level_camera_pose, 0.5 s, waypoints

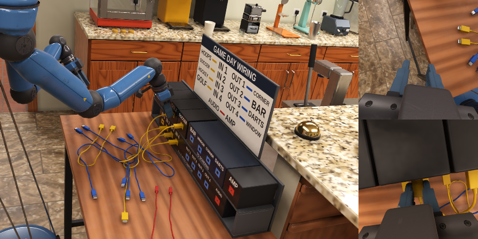R 53 714 1486, 39 91 15, 36 0 -93, 20. L -348 739 1731, 59 80 -8, -10 -2 -99, 34. Base. Camera 1662, 6 44 89, 99 -14 0
R513679621539591515536500407020 L413685683559580492490498401034 B500500500

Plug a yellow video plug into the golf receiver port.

R514680622538591515536500407000 L414685683558581493491498400034
